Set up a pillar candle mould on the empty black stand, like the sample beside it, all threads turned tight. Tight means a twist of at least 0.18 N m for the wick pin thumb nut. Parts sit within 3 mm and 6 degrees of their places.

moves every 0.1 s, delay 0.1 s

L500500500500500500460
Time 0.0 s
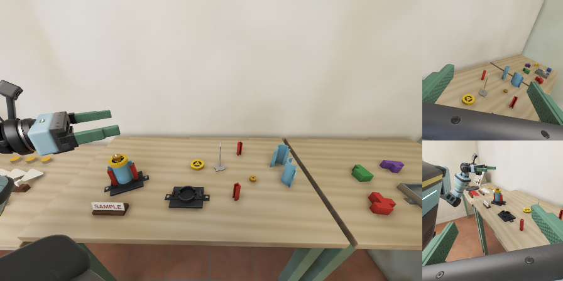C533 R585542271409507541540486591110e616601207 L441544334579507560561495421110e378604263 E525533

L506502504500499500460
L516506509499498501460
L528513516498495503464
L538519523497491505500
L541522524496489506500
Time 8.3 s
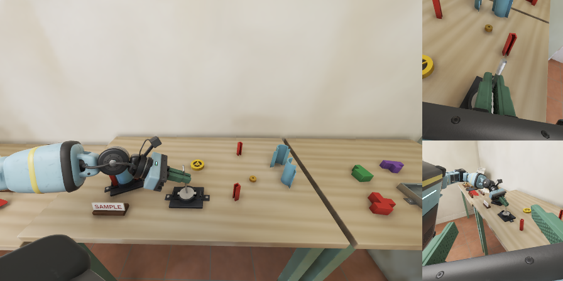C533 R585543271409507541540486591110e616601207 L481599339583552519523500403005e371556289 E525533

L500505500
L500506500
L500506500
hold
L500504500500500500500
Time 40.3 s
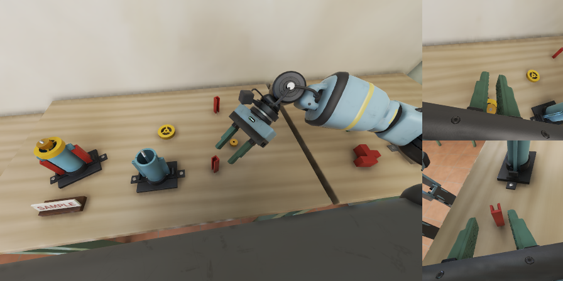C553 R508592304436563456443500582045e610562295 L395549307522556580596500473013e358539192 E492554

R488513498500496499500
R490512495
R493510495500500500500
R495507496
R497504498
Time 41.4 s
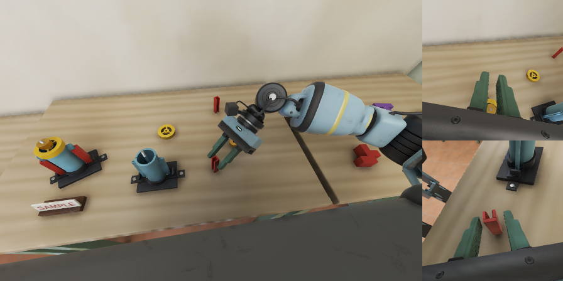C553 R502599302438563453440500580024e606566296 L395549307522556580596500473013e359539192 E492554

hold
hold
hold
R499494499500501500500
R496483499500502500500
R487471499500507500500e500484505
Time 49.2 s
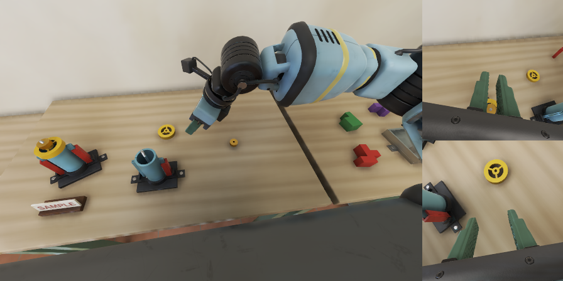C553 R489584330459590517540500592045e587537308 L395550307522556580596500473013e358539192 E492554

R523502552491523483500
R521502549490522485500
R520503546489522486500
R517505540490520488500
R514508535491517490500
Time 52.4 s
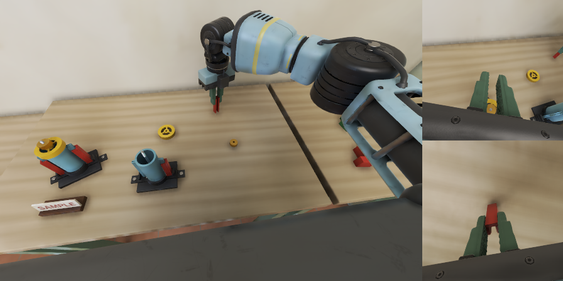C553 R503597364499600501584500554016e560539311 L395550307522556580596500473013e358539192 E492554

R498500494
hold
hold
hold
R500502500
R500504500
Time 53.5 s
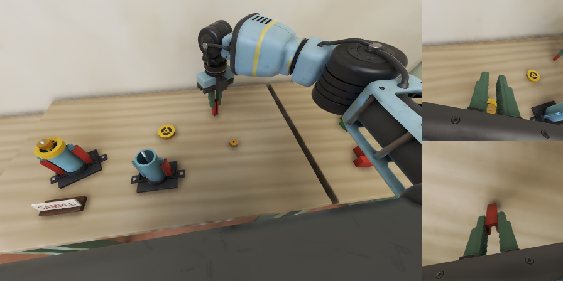C553 R502599361500600500584500554016e560541311 L395550307522556580596500473013e358539192 E492554

R500506500
R500500500
hold
hold
hold
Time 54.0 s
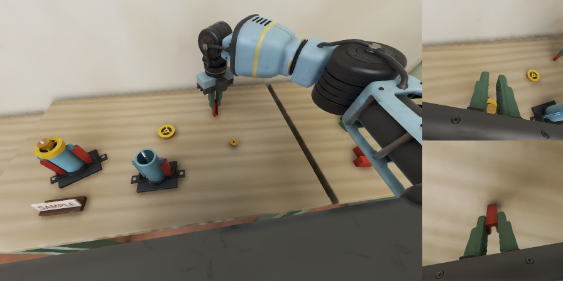C554 R502599361500600500584500554016e560541311 L395550307522556580596500473013e359539192 E492554

hold
hold
R499500500500500500518
hold
R500500500
hold
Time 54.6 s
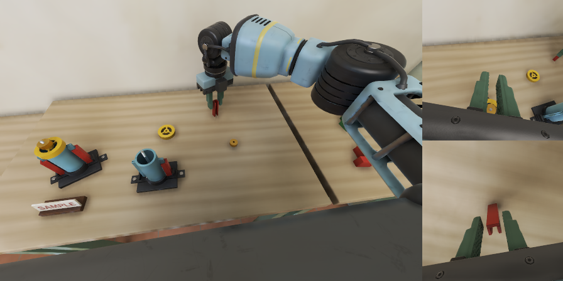C553 R502599361500600500584500554034e560541311 L395550307522556580596500473013e359539192 E492554

hold
hold
hold
hold
hold
R500488500500500500511
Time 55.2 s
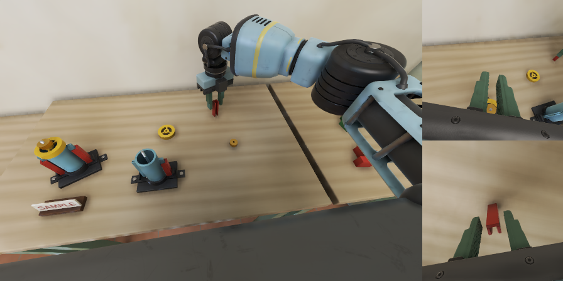C553 R502599361500600500584500554034e560541311 L395550307522556580596500473013e359539192 E492554

R500477500
R501477500
R501485500
R501492500
hold
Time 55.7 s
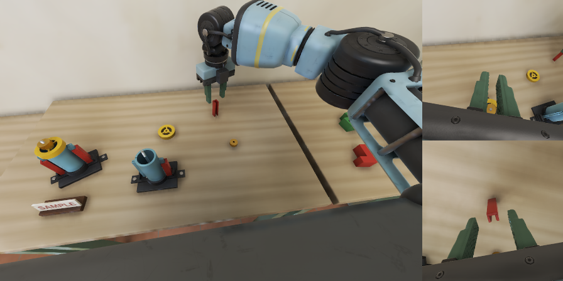C553 R503591361500600500584500554045e560536311 L395550307522556580596500473013e358539192 E492554

R500500500
hold
R500501500500500501489
R500507500500501501500
R500513500501502500500
R499516500
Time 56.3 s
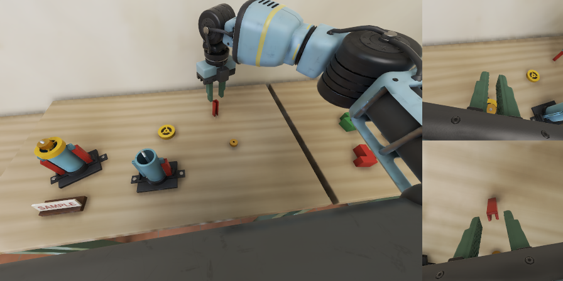C553 R503592361500600500585501553034e561538311 L395550307522556580596500473013e358539192 E492554

R500515501
R500513500
R500510500
hold
hold
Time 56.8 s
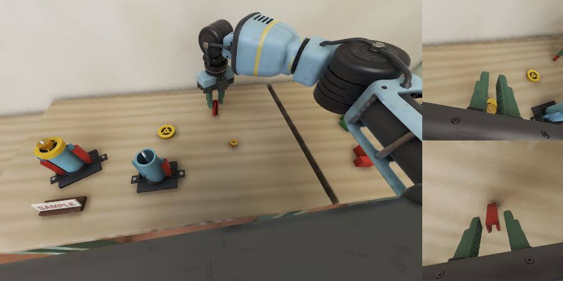C553 R503599361500600501585500553034e561541311 L395550307522556580596500473013e358539192 E492554

hold
R500500500500500500466
hold
hold
hold
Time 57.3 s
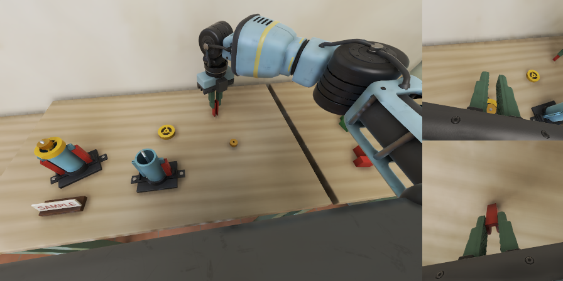C553 R503599362500600501585500553016e561541311 L395550307522556580596500473013e359539192 E492554

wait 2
R500497500
R499492500499500500500
R499491500
R499495500
R500498500
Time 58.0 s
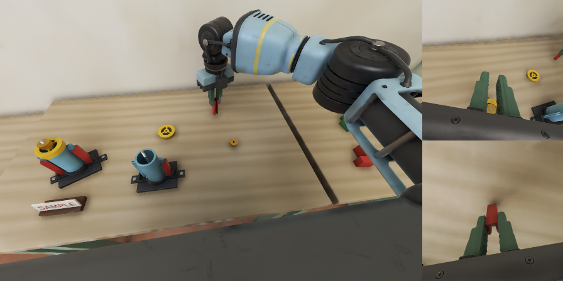C553 R502597361500600500585500553016e560539311 L395550307522556580596500473013e359539192 E492554

hold
hold
R500502500
R500504500
R500505500
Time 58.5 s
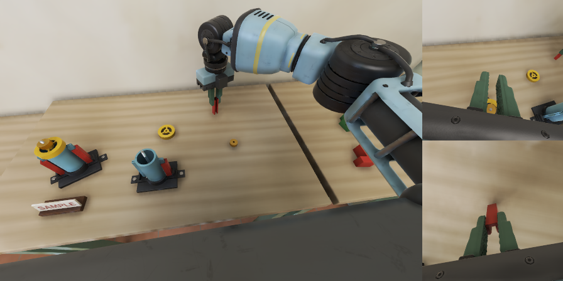C553 R502597361500600500585500553016e560540311 L395550307522556580596500473013e359539192 E492554

R500505500
R500506500
R500506499
R500506499
R500500500
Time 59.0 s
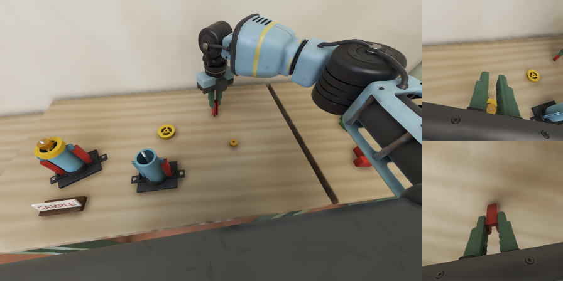C553 R502599361500600500585500553016e560541311 L395550307522556580596500473013e358539192 E492554

hold
hold
hold
hold
hold
R500500500500500500518
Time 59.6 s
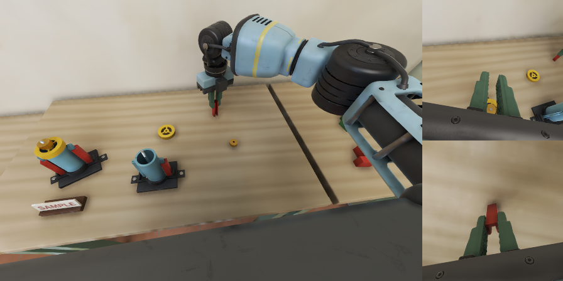C553 R502599361500600500585500553016e560541311 L395550307522556580596500473013e358539192 E492554

hold
hold
hold
hold
hold
R500488500500500500511
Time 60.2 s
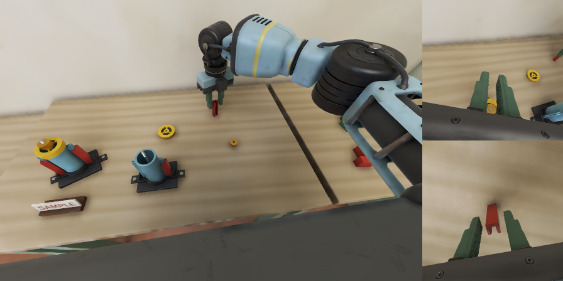C553 R502599361500600500585500553034e560541311 L395550307522556580596500473013e359539192 E492554

R500478500
R500478500
R500485499
R500492500
hold
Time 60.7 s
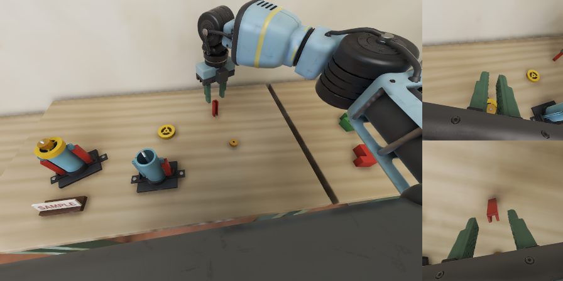C553 R502590361500600500585500553045e560536311 L395550307522556580596500473013e359539192 E492554

hold
hold
R501507500500501500489
R501513500
R501516500500501500500
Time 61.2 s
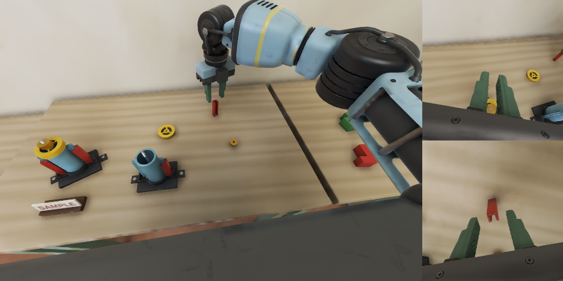C553 R502593361500600500586500552034e560538311 L395550307522556580596500473013e358539192 E492554

R500515500
R500514499
R500510499
R500505500
hold
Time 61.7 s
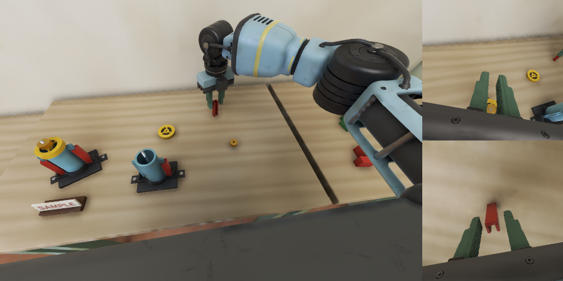C553 R503599361500600500586500551034e561541311 L395550307522556580596500473013e358539192 E492554

hold
R500500500500500500466
hold
hold
hold
R500499500
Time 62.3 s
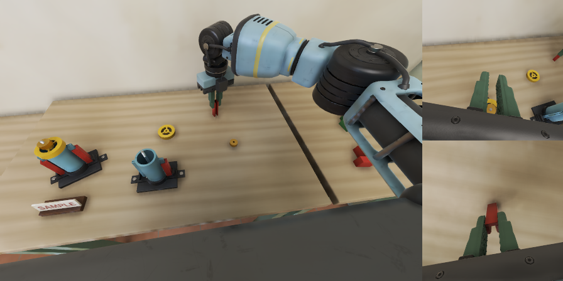C553 R503599361500600500586500551016e561541311 L395550307522556580596500473013e358539192 E492554

R500494500
R499490500501500500500
R500492500
hold
hold
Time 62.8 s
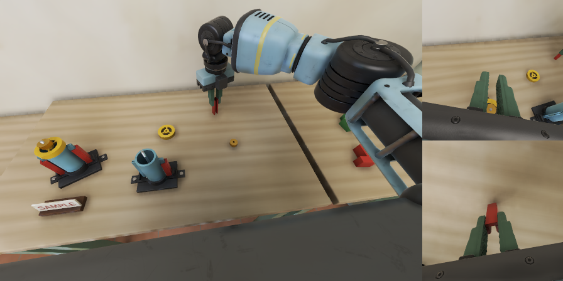C553 R503596361500600501586500551016e561539311 L395550307522556580596500473013e359539192 E492554

hold
R499501500
R499504500
R500506500
R500506500
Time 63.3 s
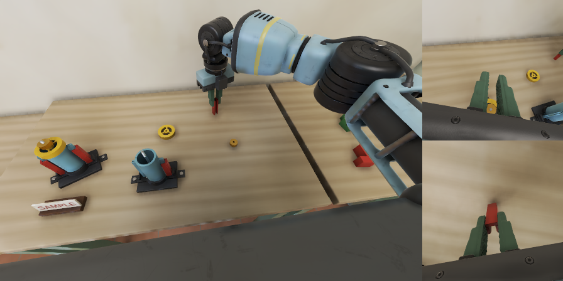C553 R502598361500600501586500551016e561540311 L395550307522556580596500473013e359539192 E492554

R500506500
R500506500499500500500
R500505500
R500500500500500500500
hold
